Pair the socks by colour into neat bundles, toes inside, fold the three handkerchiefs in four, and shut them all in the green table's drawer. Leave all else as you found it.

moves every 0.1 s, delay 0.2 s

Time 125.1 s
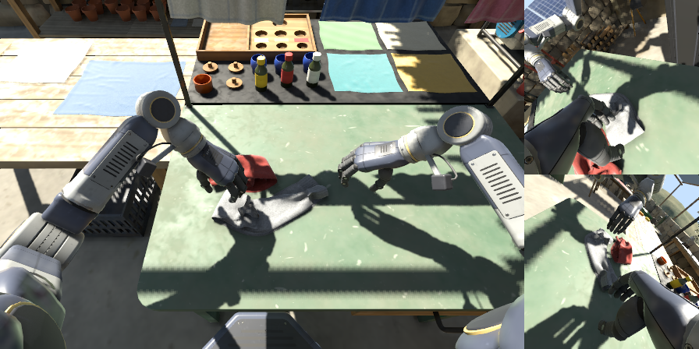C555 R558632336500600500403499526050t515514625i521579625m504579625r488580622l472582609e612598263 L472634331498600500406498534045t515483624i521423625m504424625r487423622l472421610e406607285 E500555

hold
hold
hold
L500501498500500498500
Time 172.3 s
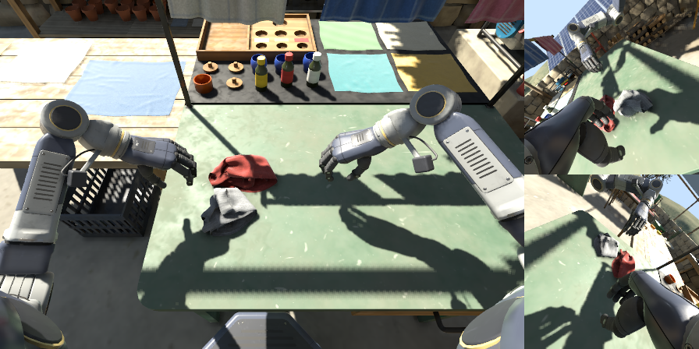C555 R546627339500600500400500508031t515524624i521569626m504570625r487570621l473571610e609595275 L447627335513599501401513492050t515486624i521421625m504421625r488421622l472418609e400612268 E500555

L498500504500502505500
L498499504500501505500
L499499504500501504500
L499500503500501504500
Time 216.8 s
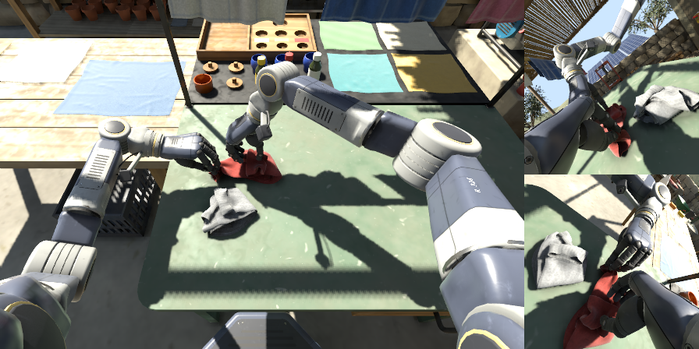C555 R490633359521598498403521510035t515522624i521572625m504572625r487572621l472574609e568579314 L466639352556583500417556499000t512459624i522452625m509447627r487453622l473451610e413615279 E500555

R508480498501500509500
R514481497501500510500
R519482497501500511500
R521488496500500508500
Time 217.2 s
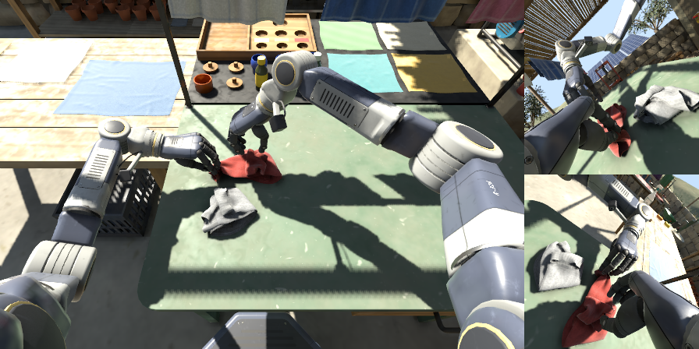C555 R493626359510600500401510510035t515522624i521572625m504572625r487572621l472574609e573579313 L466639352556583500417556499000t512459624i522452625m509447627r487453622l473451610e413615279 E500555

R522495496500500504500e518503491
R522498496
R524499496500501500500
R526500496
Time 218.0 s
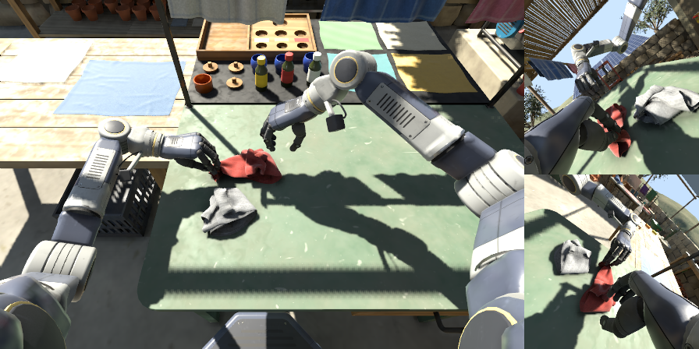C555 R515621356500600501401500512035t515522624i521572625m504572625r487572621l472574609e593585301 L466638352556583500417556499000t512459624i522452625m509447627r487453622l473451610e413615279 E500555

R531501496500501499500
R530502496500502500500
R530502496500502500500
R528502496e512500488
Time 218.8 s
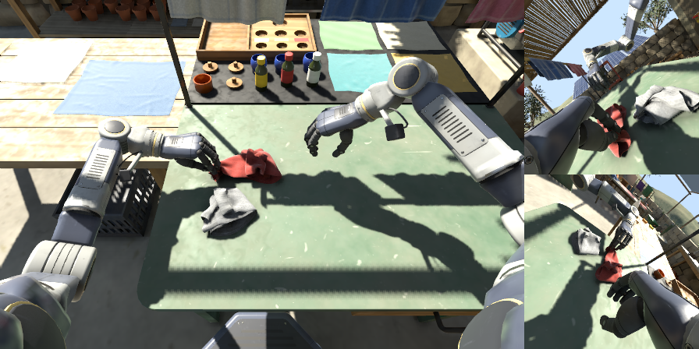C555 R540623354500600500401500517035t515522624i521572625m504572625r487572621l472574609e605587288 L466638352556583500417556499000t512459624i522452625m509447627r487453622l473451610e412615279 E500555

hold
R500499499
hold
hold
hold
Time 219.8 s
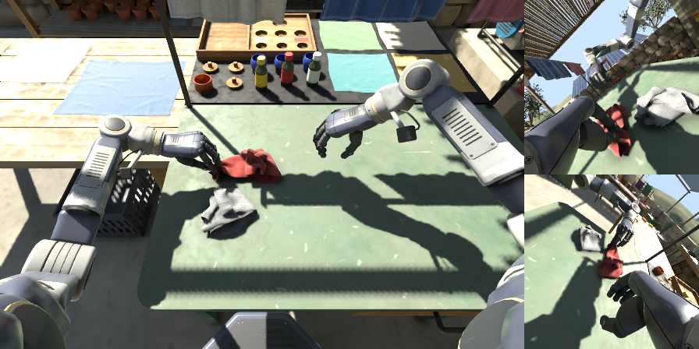C555 R543624353500600500401500517035t515522624i521572625m504572625r487572621l472574609e606588286 L467636352553585500415552499000t512459624i522452625m509447627r487453622l473451610e411614280 E500555

L509488501500500508500
L510488501500500509500
L511490501500500510500
L512490501501500510500
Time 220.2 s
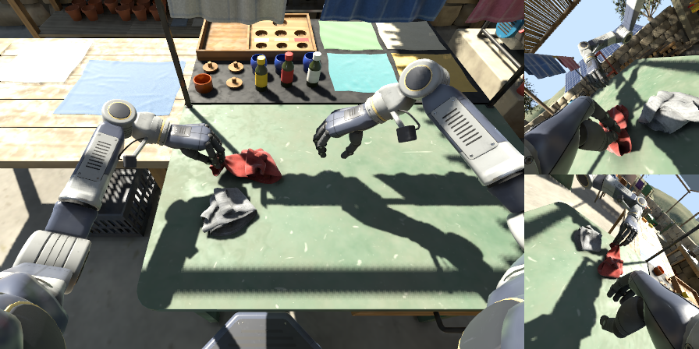C555 R543624353500600500401500517035t515522624i521572625m504572625r487572621l472574609e606588286 L469632353543590500410543499000t512459624i522452625m509447627r487453622l473451610e410611283 E500555

L513490501501500510500
L514491501500499511500
L516492501500498512500
L517493501500498511500
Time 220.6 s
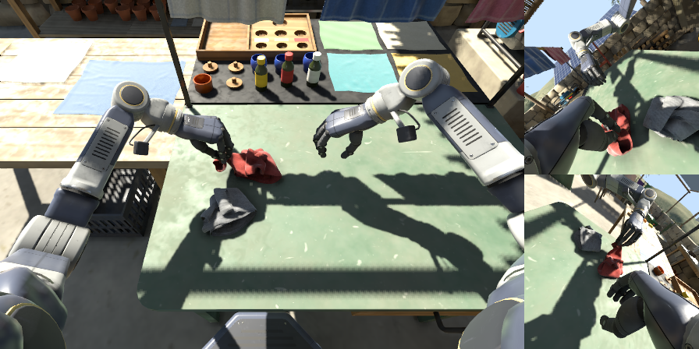C555 R543624353500600500401500517035t515522624i521572625m504572625r487572621l472574609e606588286 L475628354526597500403526499000t512458624i522452625m509447628r487453622l473451610e410606289 E500555

L517495500500498511500
L517498500500499512500
L517499501500499512500e509482519
L518500501500499512500
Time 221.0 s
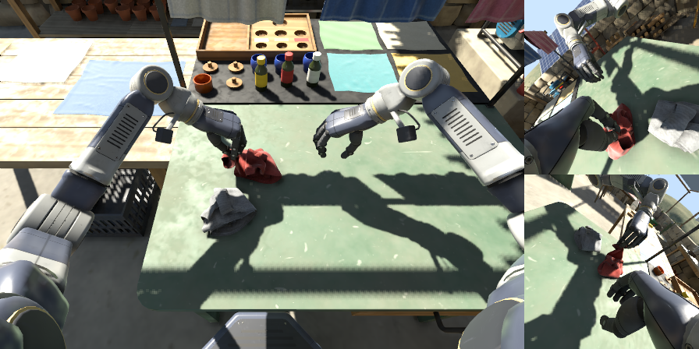C555 R543624353500600500401500517035t515522624i521572625m504572625r487572621l472574609e606588286 L482626355508600500400508496000t512458624i522452625m509447628r487453622l473451610e413600297 E500555

L518501501500498511500
L517502500499498511500
L516503500499499511500
L516504500500499510500
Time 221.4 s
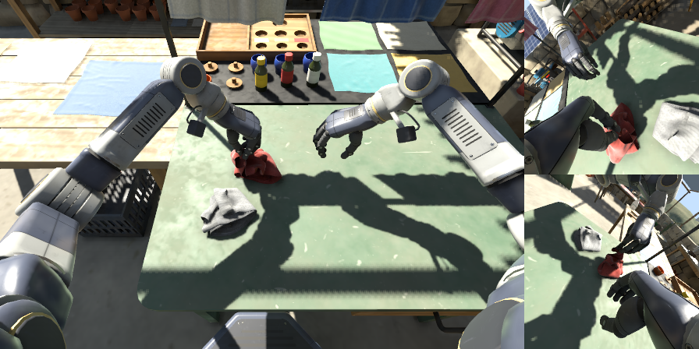C555 R543624353500600500401500517035t515522624i521572625m504572625r487572621l472574609e606588286 L488626355492600499400492494000t512458624i522451625m509447628r487453622l473451610e417595303 E500555

L514505499500499510500t507466482
L512507499500499509500
L511510499500498508500m496515492
L510511500500498508500
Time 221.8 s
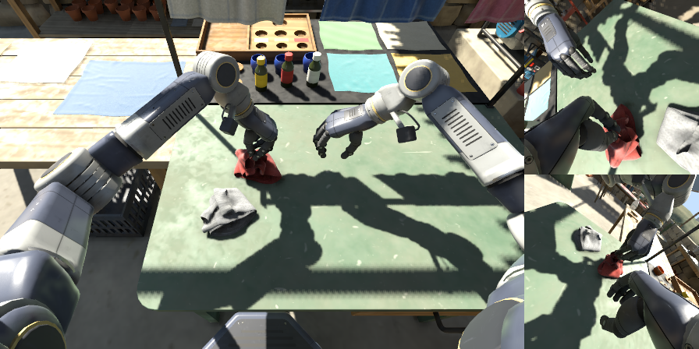C555 R543624353500600500401500517035t515522624i521572625m504572625r487572621l472574609e606588286 L495628356476597498403476493000t512458624i522451625m509447628r487453622l473451610e425589309 E500555

L509511500499499507500
L507510499499499506500
L506508499500499505500
L503505499
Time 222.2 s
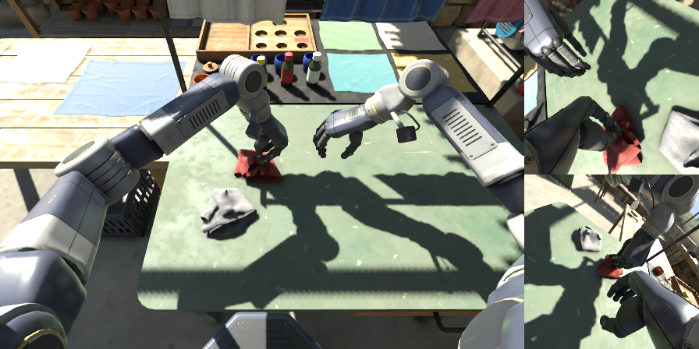C555 R543624353500600500401500517035t515522624i521572625m504572625r487572621l472574609e606588286 L499633356464593496407464491000t512458624i522451625m509447628r487453622l473451610e433587312 E500555

hold
hold
hold
hold
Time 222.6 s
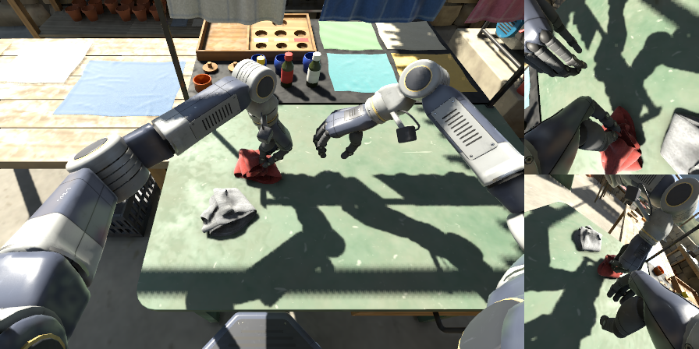C555 R543624353500600500401500517035t515522624i521572625m504572625r487572621l472574609e606588286 L500636356460592495409460490000t512458624i522451625m509447628r487453622l473451610e436587313 E500555

hold
L498500498500500501500
hold
L499499499
hold
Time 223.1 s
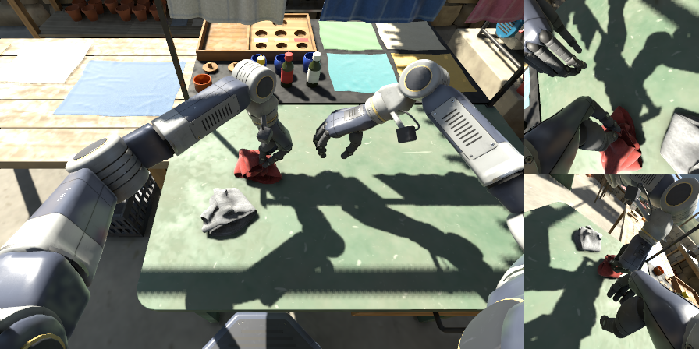C555 R543624353500600500401500517035t515522624i521572625m504572625r487572621l472574609e606588286 L500636356460591495409460490000t512458624i522451625m509447628r487453622l473451610e436587313 E500555

hold
L501502499
L503505499
L505508500
L506509500
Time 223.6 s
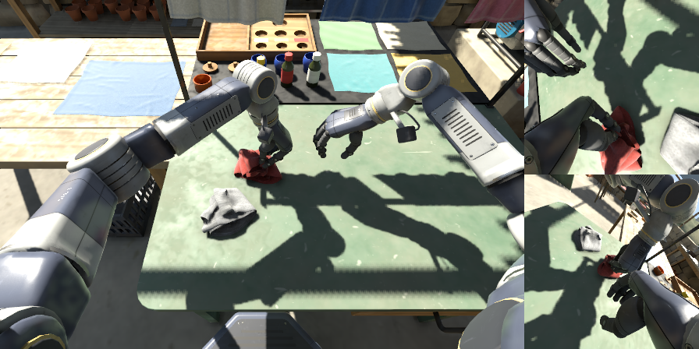C555 R543624353500600500401500517035t515522624i521572625m504572625r487572621l472574609e606588286 L501636356460591495409459490000t512458624i522451625m509447628r487453622l473451610e436587313 E500555

L505508499e505499501
L504506499
hold
hold
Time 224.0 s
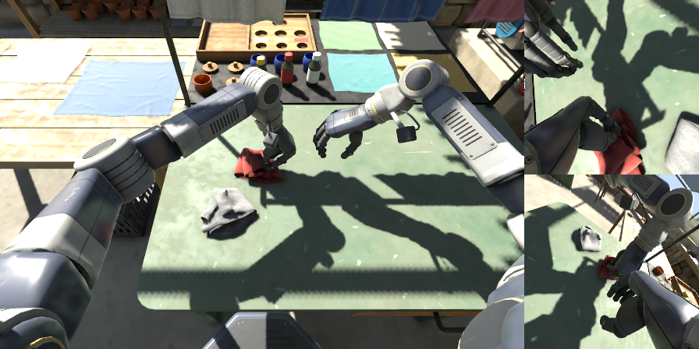C555 R543624353500600500401500517035t515522624i521572625m504572625r487572621l472574609e606588286 L503640356460591495409459490000t512458624i522451625m509447628r487453622l473451610e439587313 E500555

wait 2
L500499499t507470485i496517492m496513493r500498500l499498500
Lt505488494i498502498m496502496r499490501l498490501
L500498499t503510500i499486501m496489498r500485501l498483501
L500498499t504518501i499485500m499487499r500483500l500483500
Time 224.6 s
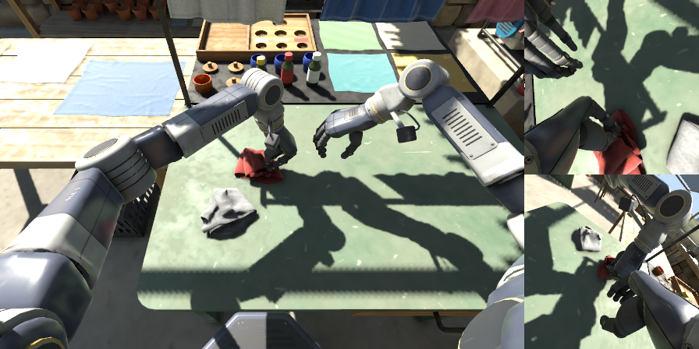C555 R543624353500600500401500517035t515522624i521572625m504572625r487572621l472574609e606588286 L504640356460591495409459490000t511458624i523451625m506446628r487452622l472450610e439587313 E500555

L500497499t505521501i499480499m499487498r501489499
L500497499i499488499m500492499r500492499l501494499
L500498499t500504500i499494500r500495500l501495499
L500498499
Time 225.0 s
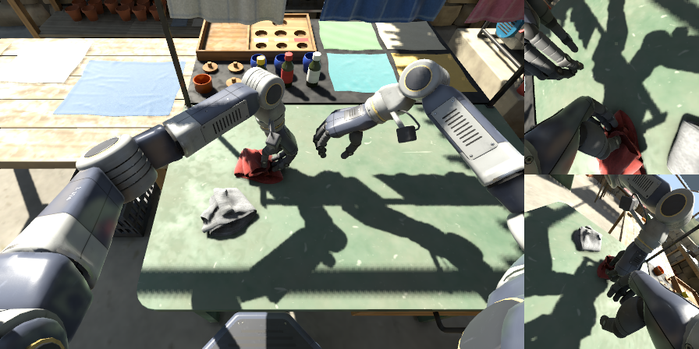C555 R543624353500600500401500517035t515522624i521572625m504572625r487572621l472574609e606588286 L504640356459591495409459490022t515472624i521436625m504434626r487435622l472433610e439587313 E500555

L500498499i500501500
Lt500499500
Lt500499500
hold
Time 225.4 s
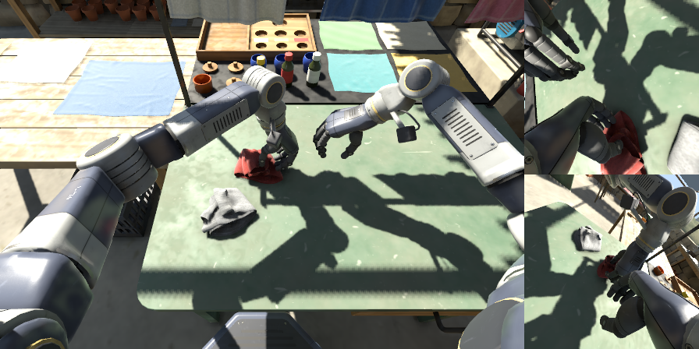C555 R543624353500600500401500517035t515522624i521572625m504572625r487572621l472574609e606588286 L505639356460591495409459490031t515476624i521431625m504430625r487431622l473428609e440586313 E500555

hold
L500492499
L500485499
L501482499
L500481499500500499500
L498481499500500498500
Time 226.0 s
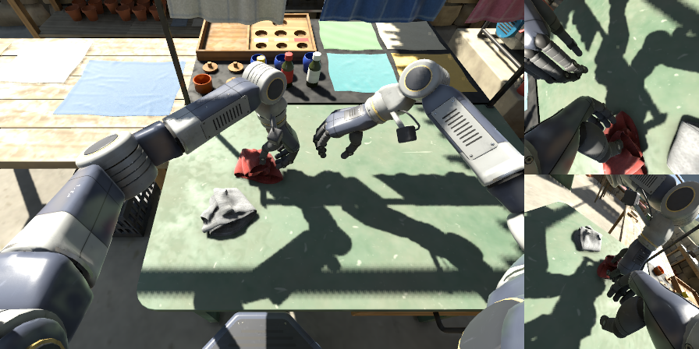C555 R543624353500600500401500517035t515522624i521572625m504572625r487572621l472574609e606588286 L505635356460591495409459490030t515476624i521431625m504430625r487431622l473428609e440584314 E500555

L496482499500499497500
L493482498501499494500
L489482498501499491500
L485483497501497489500
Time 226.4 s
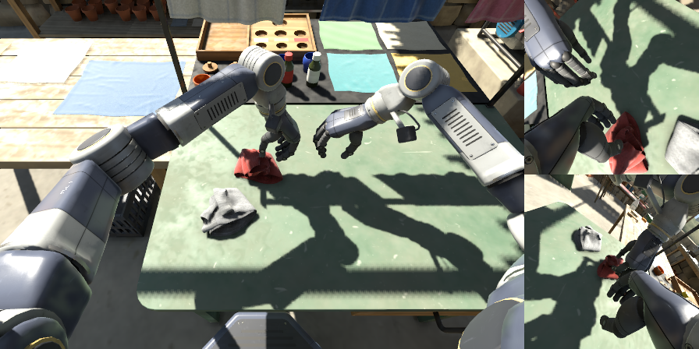C555 R543624353500600500401500517035t515522624i521572625m504572625r487572621l472574609e606588286 L505628356462592495408462490030t515476624i521431625m504430625r487431622l473428609e438583314 E500555

L483484497501497487500e471509490
L481486497502497488500
L480490497502496490500
L480493497501496493500
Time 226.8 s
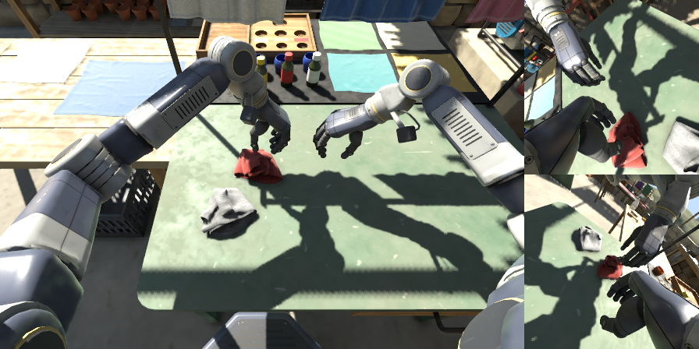C555 R543624353500600500401500517035t515522624i521572625m504572625r487572621l472574609e606588286 L499620356480598497403480485030t515476624i521431625m504430625r487431622l473428609e424587310 E500555

L479495497501496495500
L477495497501495496500
L474495498500494497500
L472496498500494497500
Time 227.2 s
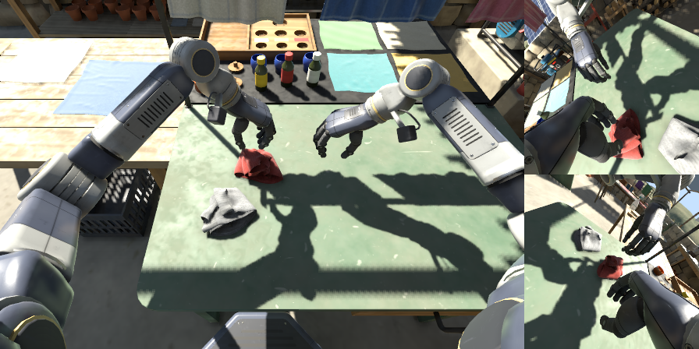C555 R543624353500600500401500517035t515522624i521572625m504572625r487572621l472574609e606588286 L490617355491600498403491479030t515476624i521431625m504430625r487431622l473428609e415592303 E500555

L471497497501494497500e481505484
L469497497501494498500
L468498498501494498500
L469498498500494498500
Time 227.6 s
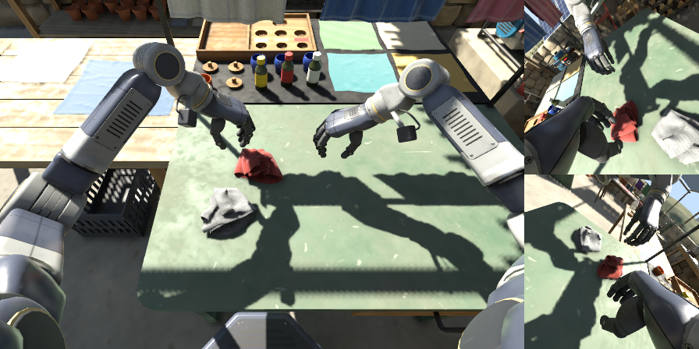C555 R543624353500600500401500517035t515522624i521572625m504572625r487572621l472574609e606588286 L478616354496600499405496469030t515476624i521431625m504430625r487431622l473428609e407595296 E500555

L469498498500494498500
L469498498500494499500
L470499498500494499500
L472499498500494499500e488502486
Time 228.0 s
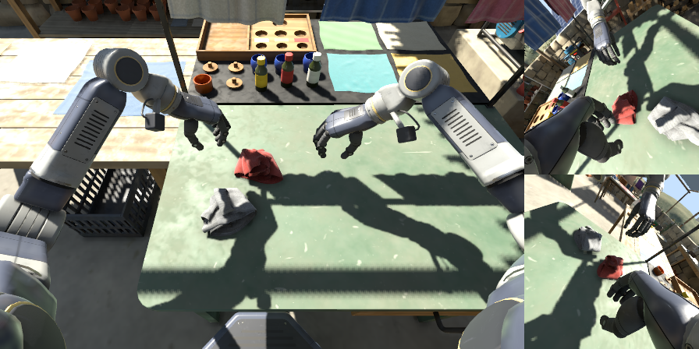C555 R543624353500600500401500517035t515522624i521572625m504572625r487572621l472574609e606588286 L464615354499600499408499460030t515476624i521431625m504430625r487431622l473428609e401598288 E500555

L474499498500494500500
L477499499500495500500
L481499499500496500500
L489499498
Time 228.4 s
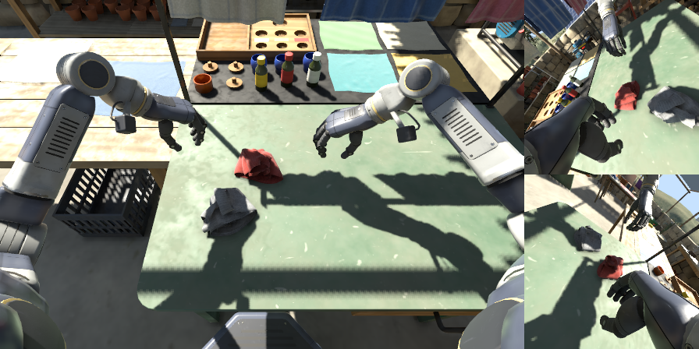C555 R543624353500600500401500517035t515522624i521572625m504572625r487572621l472574609e606588286 L452615353500600499412500452030t515476624i521431625m504430625r487431622l473428609e397599283 E500555

L496500499
L500500499
hold
E500498
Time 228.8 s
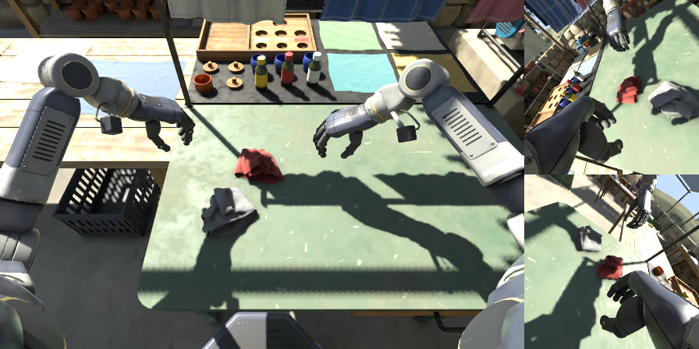C555 R543624353500600500401500517035t515522624i521572625m504572625r487572621l472574609e606588286 L448615353500600499413500450030t515476624i521431625m504430625r487431622l473428609e396600281 E500555

E500482
E500455
E500428
E500418
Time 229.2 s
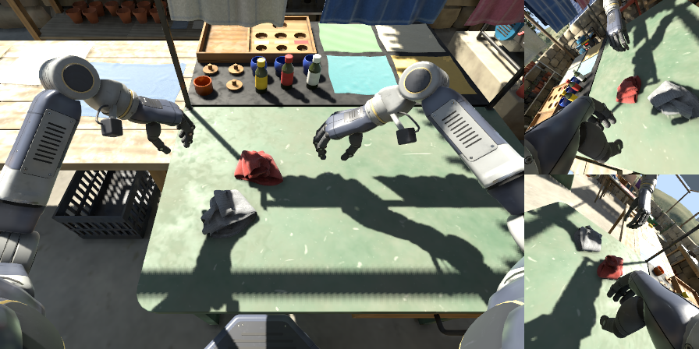C554 R543624353500600500401500517035t515522624i521572625m504572625r487572621l472574609e606588286 L448615353500600499413500450030t515476624i521431625m504430625r487431622l473428609e396600281 E500554

E500431
hold
hold
hold
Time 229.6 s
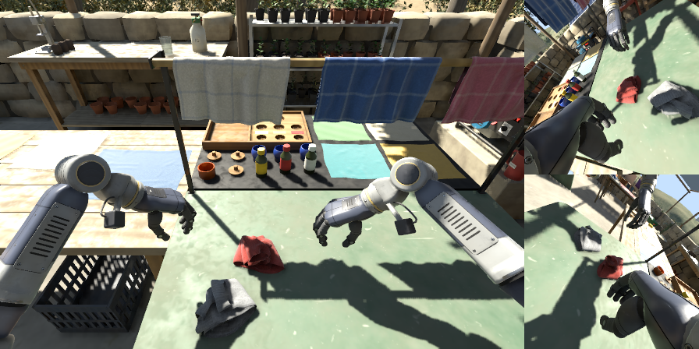C536 R543630349500600500401500517035t515522624i521572625m504572625r487572621l472574609e606594283 L448621349500600499413500450030t515476624i521431625m504430625r487431622l473428609e396606277 E500536

hold
hold
hold
hold
R500498499 L500498499
